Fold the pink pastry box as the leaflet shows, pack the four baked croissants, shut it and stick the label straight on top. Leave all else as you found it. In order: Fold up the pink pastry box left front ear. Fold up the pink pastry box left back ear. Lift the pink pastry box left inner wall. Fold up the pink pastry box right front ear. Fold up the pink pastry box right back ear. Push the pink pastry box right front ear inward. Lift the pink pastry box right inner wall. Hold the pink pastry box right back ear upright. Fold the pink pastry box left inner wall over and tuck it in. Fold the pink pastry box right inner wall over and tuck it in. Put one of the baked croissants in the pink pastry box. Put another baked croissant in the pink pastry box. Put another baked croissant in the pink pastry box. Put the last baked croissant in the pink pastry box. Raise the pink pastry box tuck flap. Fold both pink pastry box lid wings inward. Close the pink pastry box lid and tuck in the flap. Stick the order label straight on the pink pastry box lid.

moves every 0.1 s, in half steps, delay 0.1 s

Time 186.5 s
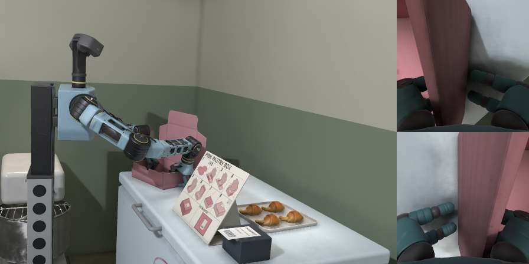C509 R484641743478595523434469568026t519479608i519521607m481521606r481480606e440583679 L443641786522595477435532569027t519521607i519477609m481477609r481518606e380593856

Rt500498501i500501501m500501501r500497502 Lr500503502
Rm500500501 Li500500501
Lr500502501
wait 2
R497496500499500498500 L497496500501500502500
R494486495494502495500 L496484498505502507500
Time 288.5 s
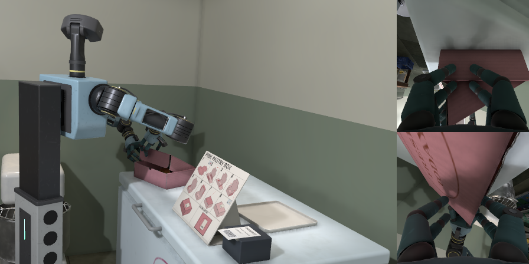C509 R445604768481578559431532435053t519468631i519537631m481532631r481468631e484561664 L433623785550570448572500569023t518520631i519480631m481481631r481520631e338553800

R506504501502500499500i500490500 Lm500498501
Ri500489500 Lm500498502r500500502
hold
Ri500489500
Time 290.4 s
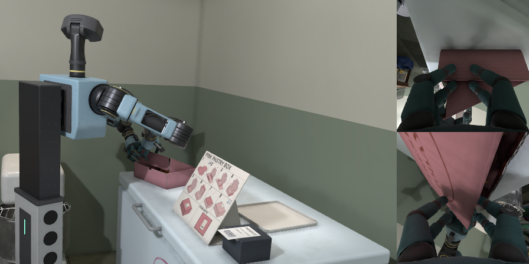C509 R444610766490573567436547439048t519466631i519530631m481532631r481468631e483565661 L433623785549570448573500569023t518520631i519480631m481481631r481520631e338553800

R466512463484500516500t500502500m500499500r500501500
R468516466486500515500t500506499i500493499m500493499r500507499 L494502499
R477522475490500510500t500507499i500493499m500491499r500509499 L480480514r500502501
R486528483t500507499 L467458529r500502501
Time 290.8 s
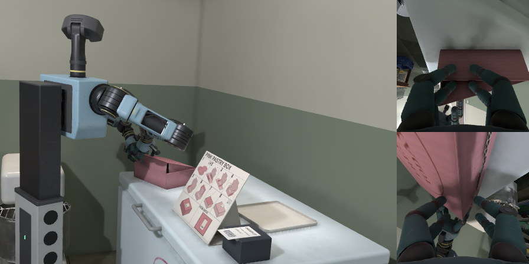C509 R438612761486576564434541437046t519464631i519526630m481531631r481469631e482566659 L433623785549570448573500569023t518520631i519480631m481480631r481519631e338552800

R489530488t500503500i500508501m500505501r500495501 L455438544m500500501
R490530490t500501501m500507501r500493501 L455442540m500502499r500500499
R493526493 L469462525r500499499
R497524495 L485482510m500502499
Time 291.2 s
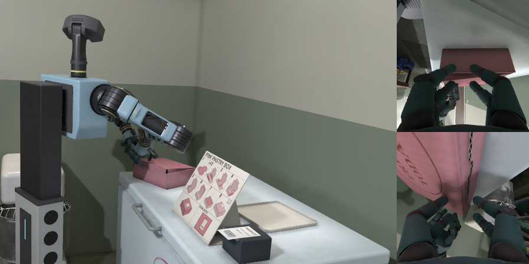C509 R437617759484577562433538436045t519466631i519528631m481529631r481471631e482568658 L427615791549571449572500569023t518520631i519480631m481478632r481521632e331549800

R499522498t500503500
R499500498t500504500
R499452498
R499424498
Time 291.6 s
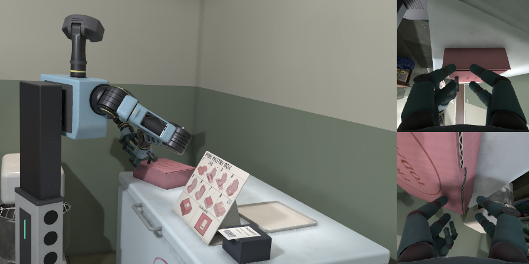C509 R436620759484577562433538436049t519466632i519532631m481532631r481468631e481570658 L426613792549571449572500569023t518520631i519480631m481480631r481520631e330548800

R499434498t500500499
Rt500499500
hold
Rt500499500
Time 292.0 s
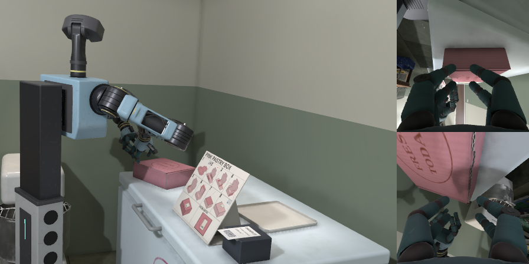C509 R436610759484577562433537436047t519468631i519532631m481532631r481468631e483566658 L425613792549571449572500569023t518520631i519480631m481480631r481520631e330548800

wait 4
L500498497
hold
hold
R517450490498502501500t500511500i500490500m500489500r500511500 L500462497500498503500t500496500i500504500m500505500r500496500
R538402480496502501500t500512500i500488500m500488500r500512500 L500428497497494507500
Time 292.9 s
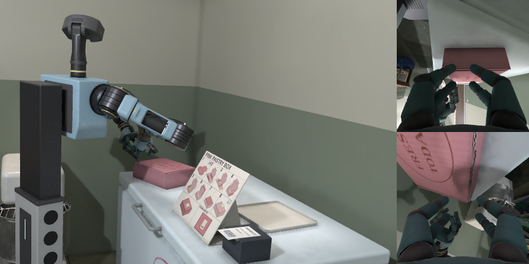C509 R436610759484577562433537436048t519468631i519532631m481532631r481468631e483566658 L426613792549571449572500569023t518520631i519480631m481480631r481520631e330548800

R574380462493506500500t500512500i500488500m500488500r500512500 L502422499493486515500t500496500i500504500r500496500
R605392447490508500500t500503499i500496499m500495499r500504499 L502442499490478524500t500496500i500504500m500505500r500496500
R628408438487512499500t500507498i500489497m500488497r500511497 L504470499485472530500t500496500i500504500m500505500r500496500
R640418434484512499500t500502499i500497499m500496499r500503499 L504484499484470533500t500496500i500504500m500505500r500496500
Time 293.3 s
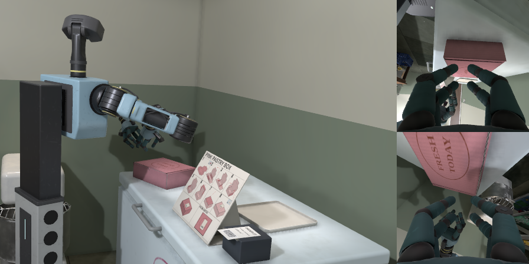C509 R446595755486579560431535437024t519480631i519521631m481521631r481480631e487556653 L426603793547572450568507573014t518515631i519485631m481485631r481516631e328544800

R643422432484512499500t500507498i500489497m500489497r500511497e510436424 L506492501484468533500t500496500i500504500m500505500r500496500e523482505
R643422432484512499500t500498501i500503501m500502501r500497501 L504494502486468535500t500496500i500504500m500505500r500496500
R643422432484512499500t500503500i500495499m500495499r500505499 L501496502486468535500t500496500i500504500m500505500r500496500
R643422432483514500500t500497502i500504502m500505502r500495502 L501496502486468535500t500496500i500504500m500505500r500496500
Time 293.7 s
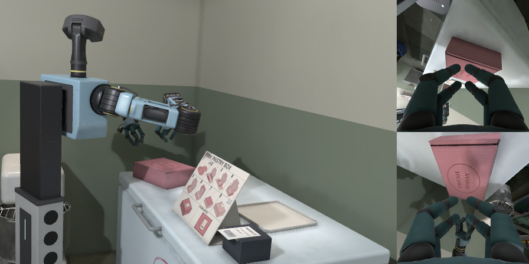C509 R469582744490584554427531439013t519485629i519513629m481513629r481487629e489546640 L427601793542577451551525582005t518510631i519489631m481491631r481511631e331541801

R643422432483514500500i500503502 L501494502484468533500t500496500i500504500r500496500
R642422430484514499500 L502494503484470533500t500496500i500504500r500496500
R641424426483512497500m500503501 L502494503484470533500t500499500i500502499m500503499r500497499
R639426420482514496500 L502496503484470533500t500494497i500510496m500511495r500490496
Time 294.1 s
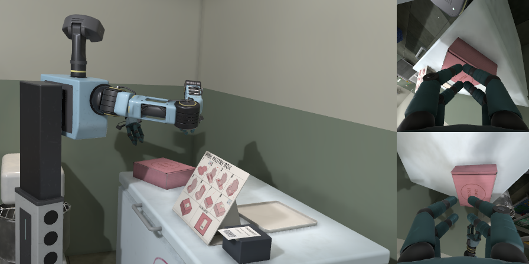C509 R492570733494588547423525442018t519482631i519517631m481516631r481483631e489540633 L427601794535580451529540587000t518506631i519492631m481494632r481508631e335539802

R633432407481514491500 L504496502486468535500t500496498i500506497m500507497r500494497
R623440394480516485500e496468484 L501496502486468535500r500495498e527496500
R609452377478518479500e491470467 L501494502486468535500t500497499i500505498r500495498e536486502
R596462362474520474500 L501494502484470533500
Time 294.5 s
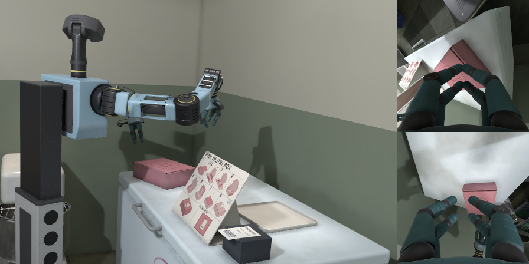C509 R514559719500592539419523445019t519482631i519517631m481518631r481482631e488536631 L428600795528582450504551586000t518505631i519493631m481495631r481507631e340538802

R579474350472520468500 L502494503484470533500i500505498r500495498
R565486340470518462500 L502496503486470532500t500497499
R552496335470518458500 L501496502490478524500m500505498
R542502332470518458500 Lt500498499r500496498
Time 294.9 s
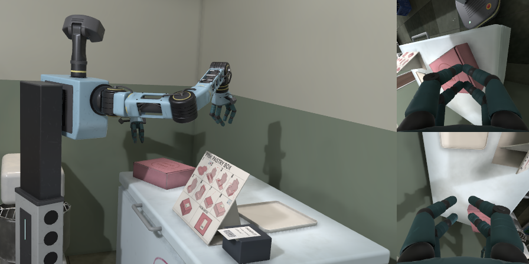C509 R529554696519595525418529450019t519482631i519517631m481518631r481482631e485533621 L428600795521582447479557580000t518505631i519493631m481495631r481507631e345536802

R535504330469518456500 L497498500
R535506330469518456500 Li500504498
R534508328469518456500
R535508330469520456500
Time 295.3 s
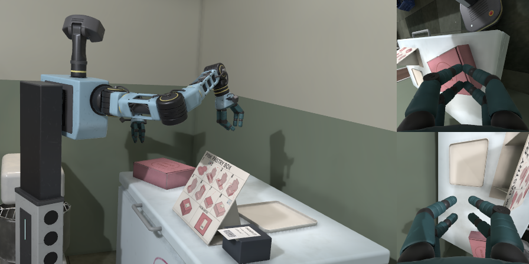C509 R536554668543590506422541453019t519482631i519517631m481518631r481482631e475533604 L428599795519582446472557577000t518506631i519493631m481495631r481508631e346536802

R534508331469520456500e412500423
R535506332470518458500
R535508332470518458500
R534508331470518458500 Lm500504498r500496498
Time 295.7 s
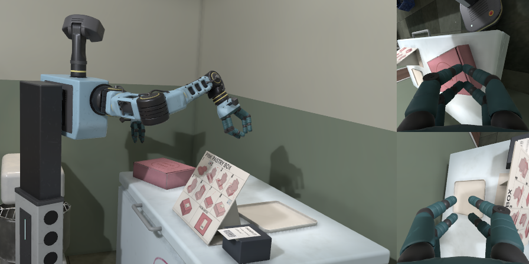C509 R543555640563576487428551453019t519482631i519517631m481518631r481482631e460533591 L428599795519582446472557577000t518506631i519493631m481495631r481508631e346536802

R534508331470518455500
R534508331470518455500e422494467
R534510331470518455500e436496477
R534510331470518455500e451504483
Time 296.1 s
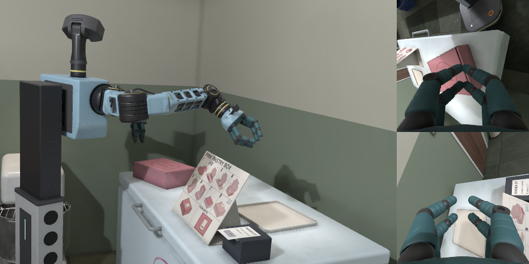C509 R550556612577556469437560451019t519482631i519518631m481518631r481482631e446531584 L428599795519582446472557577000t518506631i519493631m481495631r481508631e347536802

R534512331471516457500e465510488 Lm500504498
R529516331474514460500e474518491
R515530332481510467500e471524491 Lt500498499
R493546340493504476500 Lr500497498
